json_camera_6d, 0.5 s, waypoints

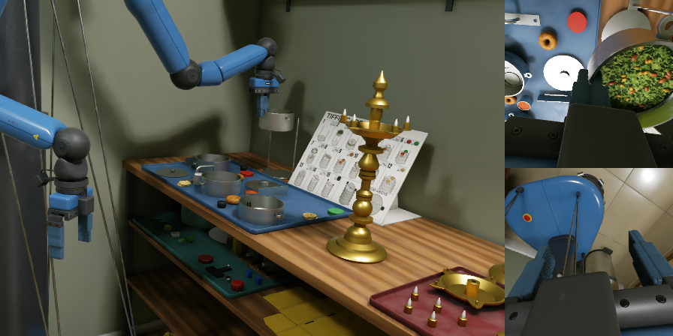R -399 168 1096, -9 97 23, -24 21 -95, 94. L 34 -195 1767, -6 96 26, 87 -8 48, 4. Base. Camera 1308, 8 -97 -24
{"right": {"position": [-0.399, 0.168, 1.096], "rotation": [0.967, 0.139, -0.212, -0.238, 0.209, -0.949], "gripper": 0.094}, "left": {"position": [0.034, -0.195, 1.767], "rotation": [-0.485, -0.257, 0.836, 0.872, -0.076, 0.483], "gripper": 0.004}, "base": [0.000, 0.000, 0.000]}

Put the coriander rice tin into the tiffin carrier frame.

{"right": {"position": [-0.398, 0.168, 1.095], "rotation": [0.967, 0.139, -0.212, -0.238, 0.209, -0.949], "gripper": 0.094}, "left": {"position": [0.072, -0.207, 1.789], "rotation": [-0.581, -0.249, 0.775, 0.810, -0.080, 0.582], "gripper": 0.000}, "base": [0.000, 0.000, 0.000]}
